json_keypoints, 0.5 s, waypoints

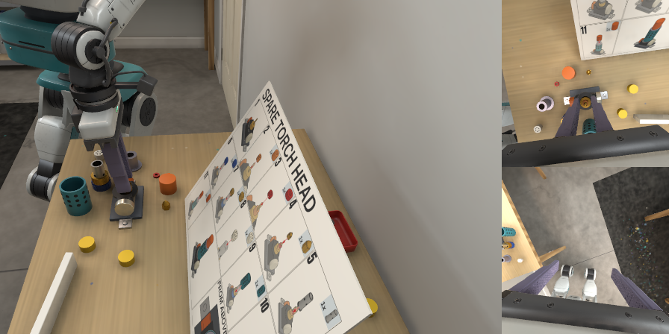R 439 -30 279, 0 0 -100, 0 -100 0, 128. L 437 459 66, -4 8 -100, 88 48 0, 28. Base. Camera 880 829 547, -75 -21 -63, -32 95 6
{"right": {"points": [439.1, -29.7, 398.8, 439.0, 44.4, 278.8, 439.0, -103.6, 278.7]}, "left": {"points": [442.5, 450.0, 185.2, 458.3, 470.7, 65.6, 416.3, 447.7, 65.7]}, "base": [0.0, 0.0, 0.000]}

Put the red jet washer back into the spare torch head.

{"left": {"points": [437.3, 450.8, 229.6, 453.4, 471.2, 110.0, 411.4, 448.1, 110.0]}, "base": [0.0, -0.1, 0.000]}
